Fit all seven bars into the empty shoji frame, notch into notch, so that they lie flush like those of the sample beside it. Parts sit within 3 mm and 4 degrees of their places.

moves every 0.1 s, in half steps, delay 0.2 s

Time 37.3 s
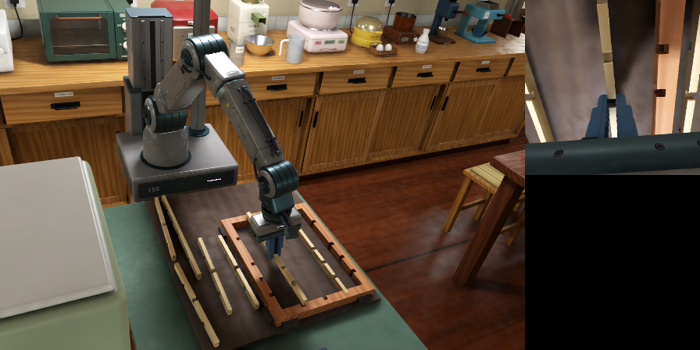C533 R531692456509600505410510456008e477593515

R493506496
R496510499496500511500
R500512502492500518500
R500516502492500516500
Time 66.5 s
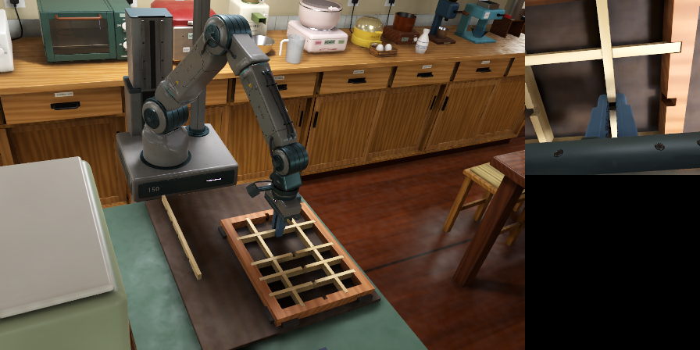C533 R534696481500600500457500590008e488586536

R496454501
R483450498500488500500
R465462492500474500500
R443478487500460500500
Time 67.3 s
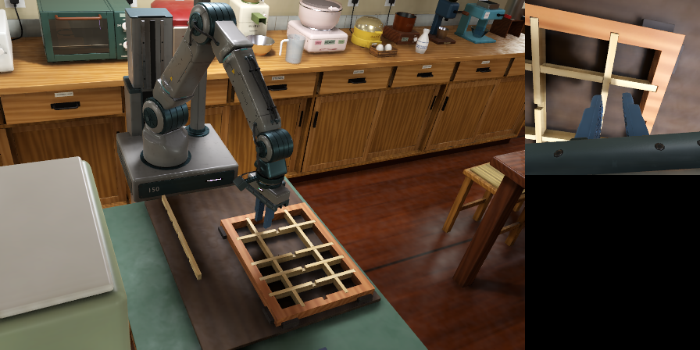C533 R521687478500600500430500572023e479580538

R411500482500434500500
R413500481500434502500
R411500482500434502500
R410500482500434500500
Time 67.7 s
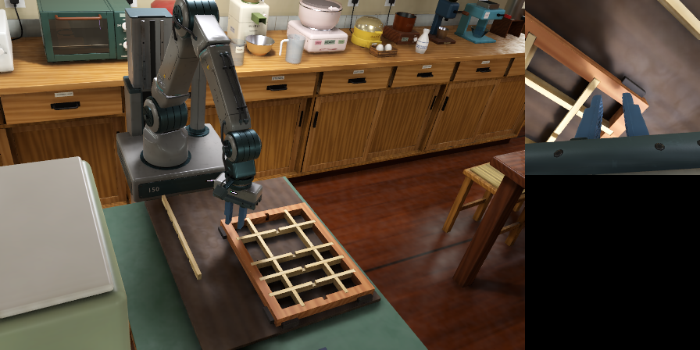C533 R503687475500600500405500532023e468577537

R411500482500434500500
R418506482500438500500
R425512485500444500500
R440514488500456502500
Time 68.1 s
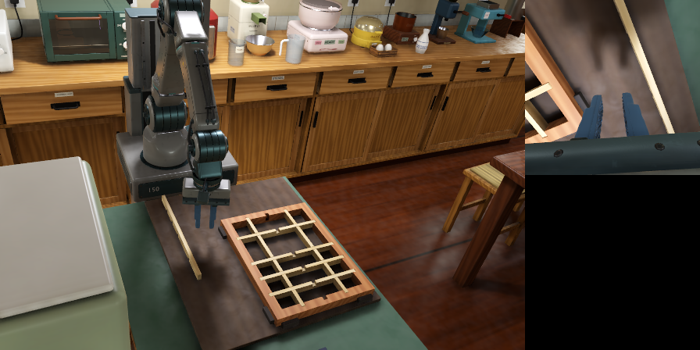C533 R485687470500600500401500485023e460575536

R457512492500468502500
R480508494500482500500
R493504497500494500500
hold
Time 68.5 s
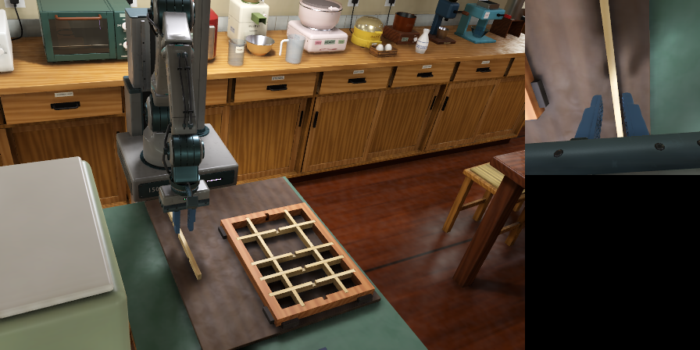C533 R473690468500600500410500457023e455575534

hold
R500514502
R500526502
R500532500
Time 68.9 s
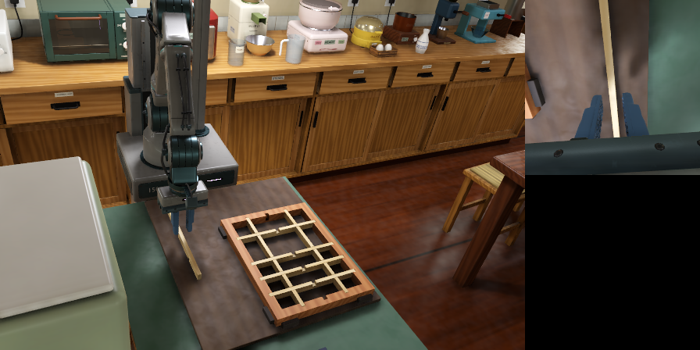C533 R473690468500600500410500456023e454575534

R500528500
R500524500
R500518500500500500477
hold
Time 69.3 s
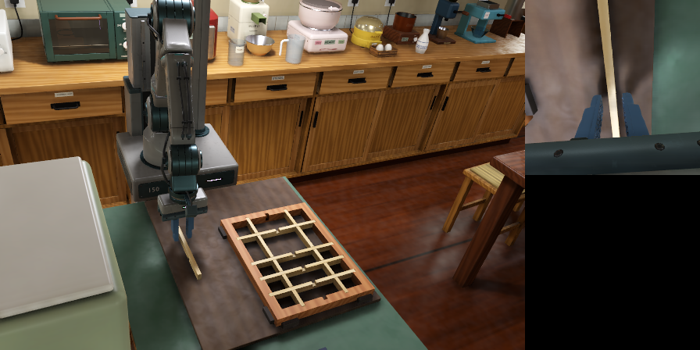C533 R473696468500600500410500456023e455577530

R500502500
hold
R500498500
R500474500
R502450500
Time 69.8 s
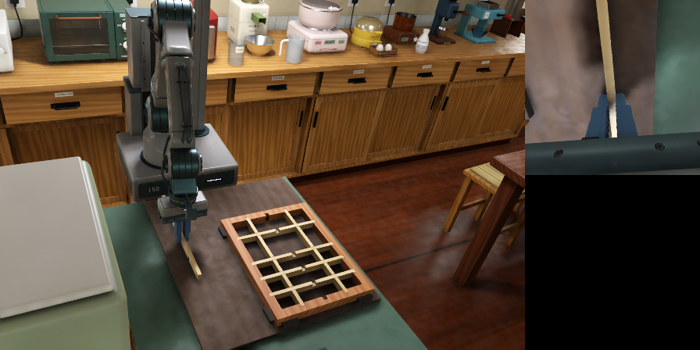C533 R473698468500600501410500456008e456578529

R508444500500488500500
R518456500500474500500
R533476499500458500500
R543490498500446500500
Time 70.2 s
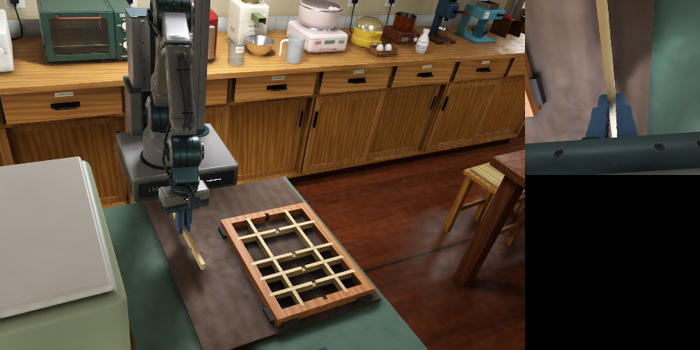C533 R474689468500600500413500451008e454575534

R549500499500436502500
R551500496500432500500
R551500498500432500500
R551500496500432500500
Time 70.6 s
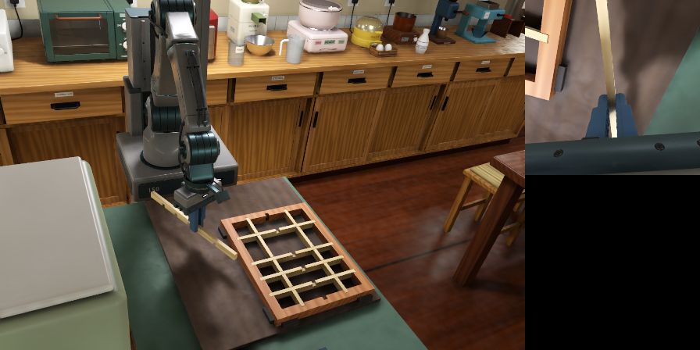C533 R483687468499600500439500421008e455575534

R553500498500432500500
R551500498500432500500
R551500498500434500500
R551500496500432500500
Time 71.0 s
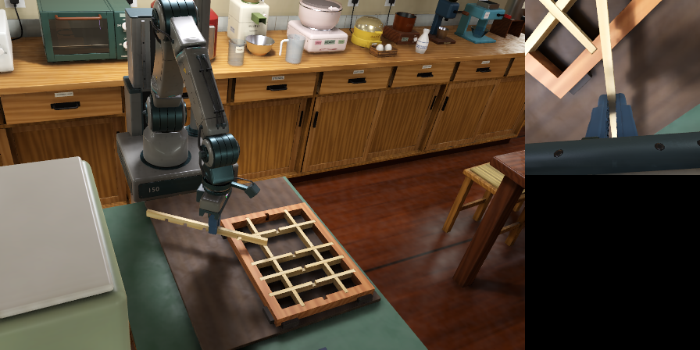C533 R494687467500600500485500401008e457577530

R553500498500432500500
R552500496500432500500
R551500498500432500500
R551500498500432500500
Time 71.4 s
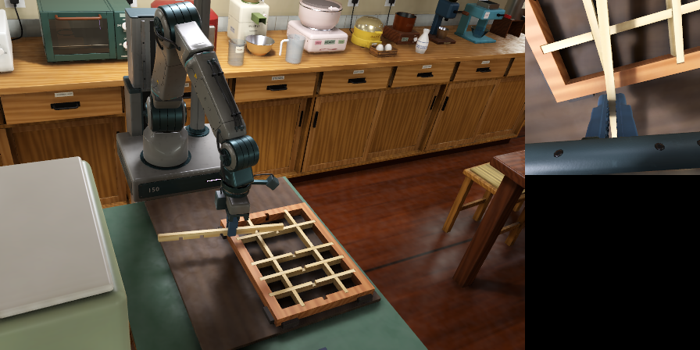C533 R504687467499600500528500404008e459580526

R551500498500432500500
R552500496500432500500
R551502496500432500500
R551500498500432498500
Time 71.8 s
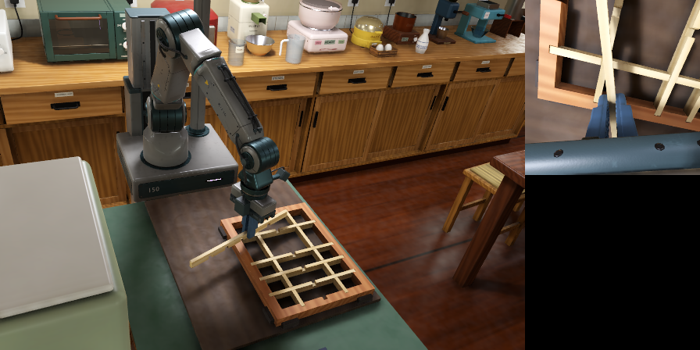C533 R516687467499600500574501433008e462583521

R553500498499432496500
R553500498499432494500
R553500498501432494500
R553500498500434492500
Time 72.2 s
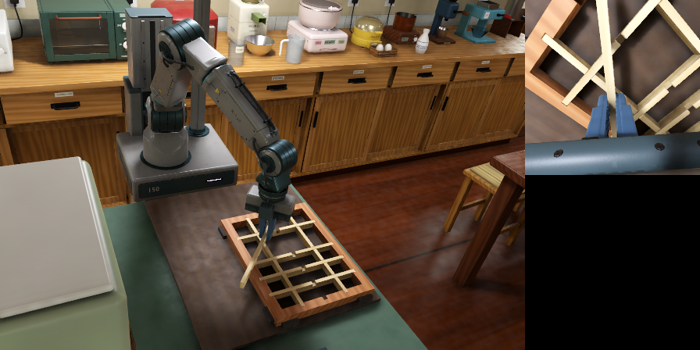C533 R527687466501600500597499477008e464587516

R551506498500436492500
R547512499502442491500
R537514500503454493500
R525514500503468493500
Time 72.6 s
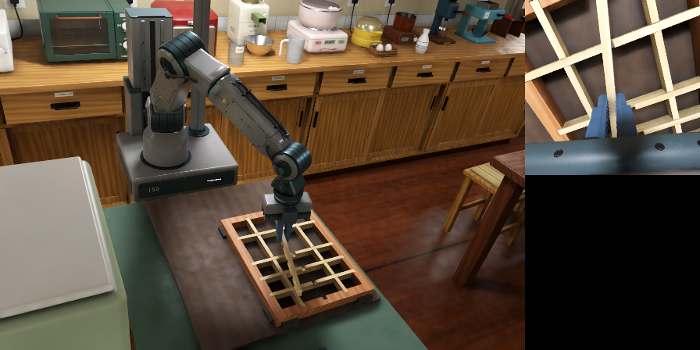C533 R537688466506600502597494524008e465593510

R513508501501484496500
R504504501501494498500
R500500500
hold
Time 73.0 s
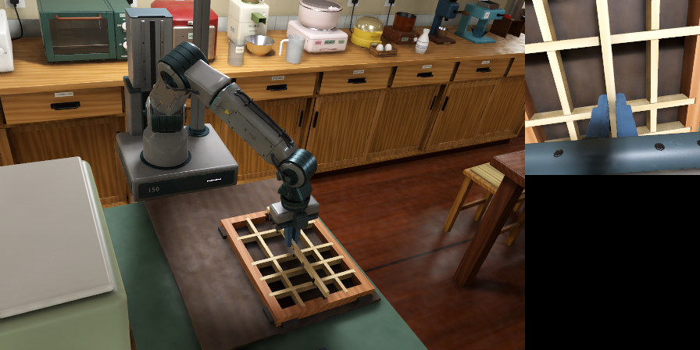C533 R542690466509599505590490543008e466598505

hold
hold
R500508500
R500516502
R499516502
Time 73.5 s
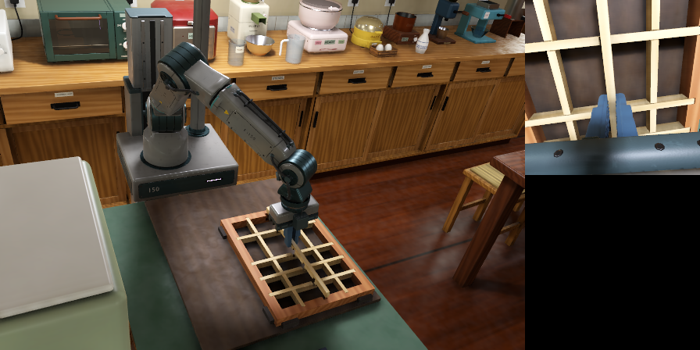C533 R542690466509599505590489543008e466598505

R495508503
R492506500
R491508498499500502500
R495510497495498512500
